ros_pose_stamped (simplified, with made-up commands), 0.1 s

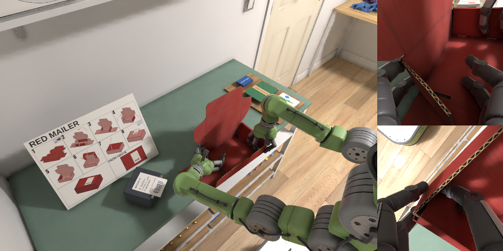R 464 -93 830, -1 2 -100, 73 68 1, 7, tips 18 -24 145, 18 -1 144, -18 33 146, -18 -18 144. L 575 90 834, 31 -89 -33, -95 -29 -10, 71, tips 19 44 147, 18 -43 147, -18 -44 146, -18 44 147. Base. Camera 149 587 1703, 52 -44 -73, -64 -76 0
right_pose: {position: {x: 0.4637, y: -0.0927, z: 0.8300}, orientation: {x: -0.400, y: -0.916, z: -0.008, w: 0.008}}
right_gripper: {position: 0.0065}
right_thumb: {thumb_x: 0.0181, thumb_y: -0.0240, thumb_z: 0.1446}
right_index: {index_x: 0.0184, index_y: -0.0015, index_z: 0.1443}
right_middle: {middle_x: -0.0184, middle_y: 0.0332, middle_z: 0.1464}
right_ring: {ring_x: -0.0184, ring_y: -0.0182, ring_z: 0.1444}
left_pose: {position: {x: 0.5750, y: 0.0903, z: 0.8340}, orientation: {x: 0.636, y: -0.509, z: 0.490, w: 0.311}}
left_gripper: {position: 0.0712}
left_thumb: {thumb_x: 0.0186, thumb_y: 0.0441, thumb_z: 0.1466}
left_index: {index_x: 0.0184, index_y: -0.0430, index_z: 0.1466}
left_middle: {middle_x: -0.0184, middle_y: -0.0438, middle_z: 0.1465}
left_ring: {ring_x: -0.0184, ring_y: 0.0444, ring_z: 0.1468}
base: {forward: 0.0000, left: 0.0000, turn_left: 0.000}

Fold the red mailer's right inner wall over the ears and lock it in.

right_pose: {position: {x: 0.4629, y: -0.0944, z: 0.8281}, orientation: {x: -0.401, y: -0.916, z: -0.005, w: 0.009}}
right_gripper: {position: 0.0004}
right_thumb: {thumb_x: 0.0181, thumb_y: -0.0199, thumb_z: 0.1436}
right_index: {index_x: 0.0184, index_y: -0.0165, index_z: 0.1363}
right_middle: {middle_x: -0.0184, middle_y: 0.0121, middle_z: 0.1414}
right_ring: {ring_x: -0.0184, ring_y: -0.0062, ring_z: 0.1404}
left_pose: {position: {x: 0.5714, y: 0.0898, z: 0.8183}, orientation: {x: 0.633, y: -0.521, z: 0.490, w: 0.296}}
left_gripper: {position: 0.0689}
left_thumb: {thumb_x: 0.0183, thumb_y: 0.0444, thumb_z: 0.1466}
left_index: {index_x: 0.0184, index_y: -0.0404, index_z: 0.1464}
left_middle: {middle_x: -0.0184, middle_y: -0.0433, middle_z: 0.1460}
left_ring: {ring_x: -0.0184, ring_y: 0.0358, ring_z: 0.1474}
